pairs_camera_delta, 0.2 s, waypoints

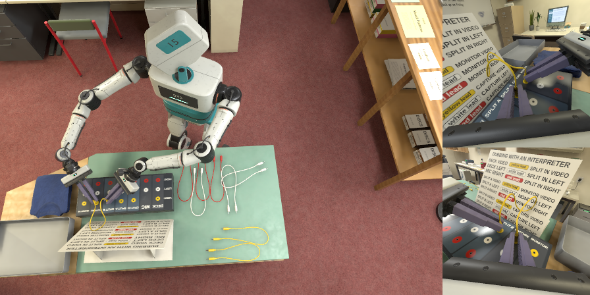R -620 256 1415, 48 86 20, -83 51 -23, 10. L -550 256 1414, -70 68 22, -63 -73 27, 10. Base. Camera 1507, 2 -37 -93

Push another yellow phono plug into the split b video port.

R: position x=+0 y=-1 z=-1 rotation rx=-0.2 ry=+0.1 rz=-0.2 grip=+16 | L: position x=+1 y=-1 z=-1 grip=+15
